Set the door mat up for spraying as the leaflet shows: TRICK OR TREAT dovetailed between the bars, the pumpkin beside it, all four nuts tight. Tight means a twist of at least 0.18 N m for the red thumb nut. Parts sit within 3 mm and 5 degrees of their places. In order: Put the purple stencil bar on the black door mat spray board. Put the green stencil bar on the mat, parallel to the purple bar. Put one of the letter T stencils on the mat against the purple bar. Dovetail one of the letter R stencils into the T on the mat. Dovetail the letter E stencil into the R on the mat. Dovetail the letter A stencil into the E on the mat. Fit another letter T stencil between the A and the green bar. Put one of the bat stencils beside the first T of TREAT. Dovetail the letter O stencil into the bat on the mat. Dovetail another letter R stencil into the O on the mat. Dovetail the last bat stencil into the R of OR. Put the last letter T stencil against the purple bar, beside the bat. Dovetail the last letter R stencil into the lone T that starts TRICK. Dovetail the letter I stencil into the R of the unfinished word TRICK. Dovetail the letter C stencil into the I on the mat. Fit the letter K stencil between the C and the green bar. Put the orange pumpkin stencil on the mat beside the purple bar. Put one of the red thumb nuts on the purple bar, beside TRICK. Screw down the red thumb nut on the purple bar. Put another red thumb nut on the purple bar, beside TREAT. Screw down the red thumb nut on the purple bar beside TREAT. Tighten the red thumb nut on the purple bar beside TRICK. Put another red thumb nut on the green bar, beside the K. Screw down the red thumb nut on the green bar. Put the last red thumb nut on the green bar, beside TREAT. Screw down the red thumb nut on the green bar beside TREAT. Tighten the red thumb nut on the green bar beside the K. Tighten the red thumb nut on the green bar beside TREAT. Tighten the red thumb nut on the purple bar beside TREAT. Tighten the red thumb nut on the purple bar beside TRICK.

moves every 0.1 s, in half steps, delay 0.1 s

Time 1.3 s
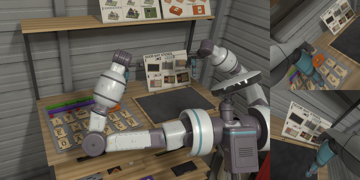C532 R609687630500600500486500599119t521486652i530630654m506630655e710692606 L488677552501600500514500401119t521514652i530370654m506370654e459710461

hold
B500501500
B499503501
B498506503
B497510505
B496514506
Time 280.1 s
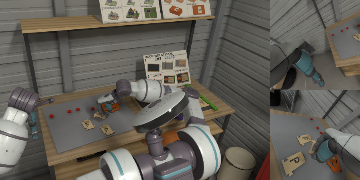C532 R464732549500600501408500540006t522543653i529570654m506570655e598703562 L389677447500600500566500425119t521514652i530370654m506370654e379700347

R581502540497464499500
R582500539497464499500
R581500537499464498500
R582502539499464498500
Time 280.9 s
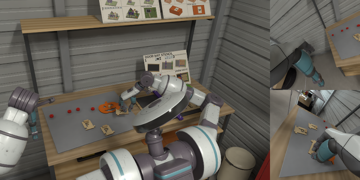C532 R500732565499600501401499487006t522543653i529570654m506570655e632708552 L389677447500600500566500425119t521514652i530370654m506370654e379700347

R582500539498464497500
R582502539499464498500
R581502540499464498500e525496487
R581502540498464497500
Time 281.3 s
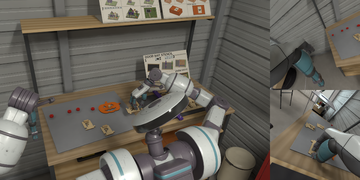C532 R518732573499600501408499461006t522543653i529570654m506570655e640710548 L389677447500600500566500425119t521514652i530370654m506370654e379700347

R581498540500464496500
R580502538501464497500
R580502538499462498500
R582500539498462497500e503494498
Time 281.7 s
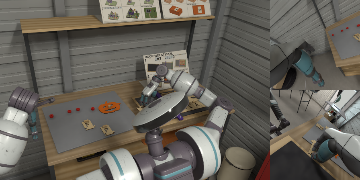C532 R535732581499600501422500438006t522543653i529570654m506570655e644709546 L389677447500600500566500425119t521514652i530370654m506370654e379700347

R581500540500464496500e502492499
R570502534500466496500m500490495e497496502
R556510527500468496500e493500504
R540532520500480496500e498504501
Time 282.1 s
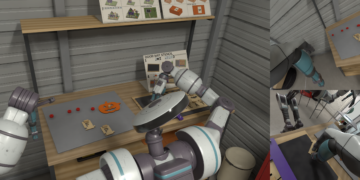C532 R552732589498600501441500419006t522543653i529570654m506570655e645708546 L389677447500600500566500425119t521514652i530370654m506370654e379700347

R527554514501492497500
R514552508
R504536502
R500522500
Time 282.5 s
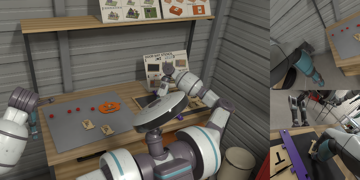C532 R558741592499600501449500414006t522543653i529570654m505569654e646711545 L389677447500600500566500425119t521514652i530370654m506370654e379700347

R499518498
hold
hold
hold
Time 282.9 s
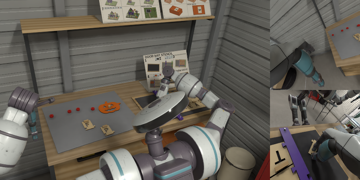C532 R558743592500600501449500414006t522543653i529569654m505569654e646712544 L389677447500600500566500425119t521514652i530370654m506370654e379700347

R501502502
hold
R500502500
hold
R500500500
hold
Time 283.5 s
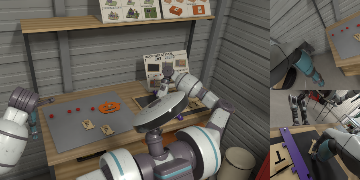C532 R558743592500600501449500414006t522543653i529569654m505569654e646712544 L389677447500600500566500425119t521514652i530370654m506370654e379700347

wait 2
Rt501525491i500486495m501492496
R500502500t500512496i500493497m501496498
R500506500t500499500i499500500m500499500
R500508500i500501500m500501500
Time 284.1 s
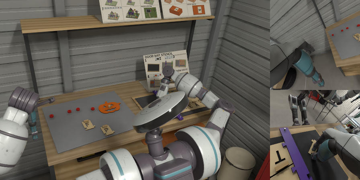C532 R558743592500600501449500414007t522542653i529569654m505569654e646712544 L389677447500600500566500425119t521514652i530370654m506370654e379700347

hold
Rt500500499i500502500m500501500
Rt500499500i500503500m500502500
Rt500496500i500507501m500507500
Rt500494500i500512501m500511500
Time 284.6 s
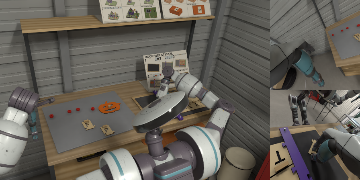C532 R558744592500600501449500414011t522539653i529570653m505571654e646712544 L389677447500600500566500425119t521514652i530370654m506370654e379700347

Rt500496499i501513501m500512500
Rt500499500i501513502m501509501
Rt500501500i501511502m501506501
Ri501510502
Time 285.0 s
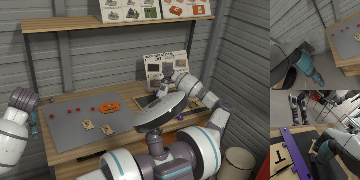C532 R559744592500600501449500414025t522535653i530578653m506583654e646712544 L389677447500600500566500425119t521514652i530370654m506370654e379700347

Rm500501501
Ri500507502
R500496500m500499500
R500484500i500505502m500498500
R498474501i500499500m500497500
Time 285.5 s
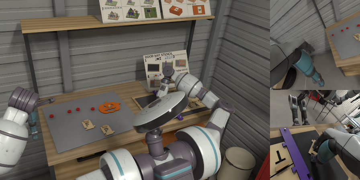C532 R559743592500600500449500414028t522536653i530585655m506584655e646712544 L389677447500600500566500425119t521514652i530370654m506370654e379700347

R499468498i500494499m500497500
R499476498500510500500i500493499
R500488500500524500500
R501498502500536500500m500499500
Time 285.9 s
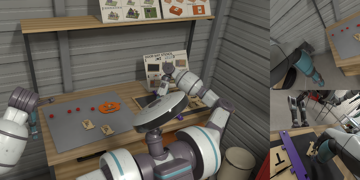C532 R558737592500600501447501415025t522536653i530582655m506581655e646710545 L389677447500600500566500425119t521514652i530370654m506370654e379700347

R502500499500542500500e536490478
R502502499498546501500
R500500500499550503500
R500500500501556502500
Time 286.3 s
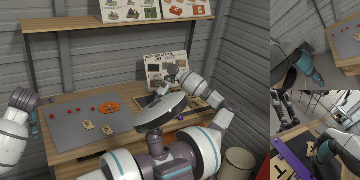C532 R558737592501600500424501435023t522536653i530580655m506580655e653709540 L389677447500600500566500425119t521514652i530370654m506370654e379700347

R502500499501564502500
R502500499501570502500e562480448
R502500499502576503500
R499500498502580503500
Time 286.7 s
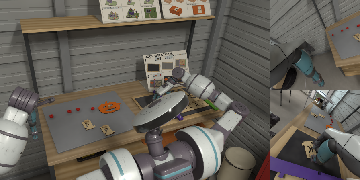C532 R558737592501600500403501476023t522536653i530580655m506580655e664707532 L389677447500600500566500425119t521514652i530370654m506370654e379700347

R501500497501584502500
R500500500501584502500
R500500500504582502500
R500500500504582502500
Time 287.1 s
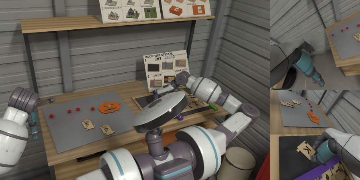C532 R558737592501600499407501537023t522536653i530580655m506580655e673703522 L389677447500600500566500425119t521514652i530370654m506370654e379700347

R499500498504582502500
R500500500503580501500e494498506
R500500500502580499500
R500500500502580499500
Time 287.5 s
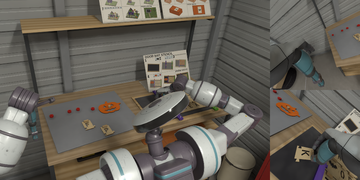C532 R558737592500600500444500583023t522536653i530580655m506580655e675702520 L389677447500600500566500425119t521514652i530370654m506370654e379700347

R498500501502576499500e459508544
R499498503502570499500
R500498500501564497500
R499502498501558497500
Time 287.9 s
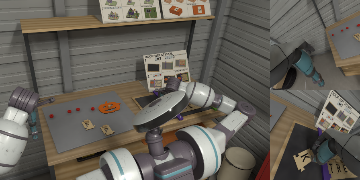C532 R558737592499600500497500600023t522536653i530580655m506580655e668704528 L389677447500600500566500425119t521514652i530370654m506370654e379700347

R500502500501550497500
R500500500501544497500e455504537
R500500500500542496500
R500500500500536496500
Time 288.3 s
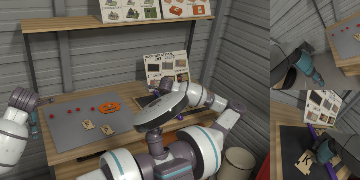C532 R558737592498600501535500594023t522536653i530580655m506580655e658706536 L389677447500600500566500425119t521514652i530370654m506370654e379700347

R498500501499522498500
hold
hold
hold
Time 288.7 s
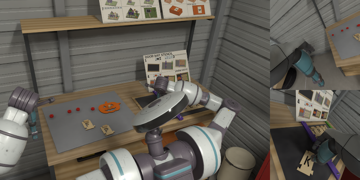C532 R558737592499600501551500586023t522536653i530580655m506580655e653707540 L389677447500600500566500425119t521514652i530370654m506370654e379700347

R498504501499502498500
R497510502
R495512503499502498500
R496510505499504498500
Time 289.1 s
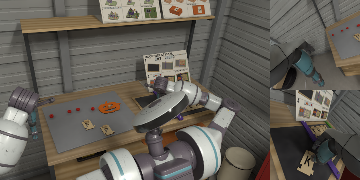C532 R558738592500600500552500586023t522536653i530580655m506580655e652708541 L389677447500600500566500425119t521514652i530370654m506370654e379700347

R496510505e496494505
R498510504500502500500e495490503
R499510503500502500500e498492501
R498510501e500490500
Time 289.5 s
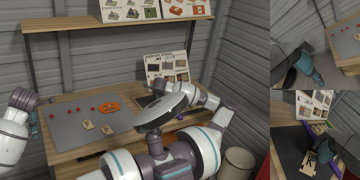C532 R557740593501600500554500584023t522536653i530580655m506580655e651707542 L389677447500600500566500425119t521514652i530370654m506370654e379700347

R498510501e500492500
R500508500
R500510500
R500508500
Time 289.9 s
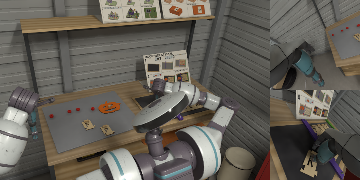C532 R557742594501600499554500584023t522536653i530580655m506580655e651706542 L389677447500600500566500425119t521514652i530370654m506370654e379700347

R500508500
R500500500
hold
hold
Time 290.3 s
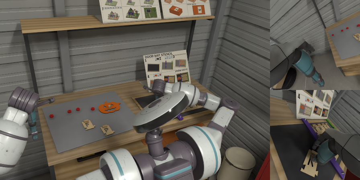C532 R557743593501600499554500584023t522536653i530580655m506580655e651706541 L389677447500600500566500425119t521514652i530370654m506370654e379700347

hold
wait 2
Rt500501500i500498500m500498500
Rt500504500i500495500m500495500
Ri500494500
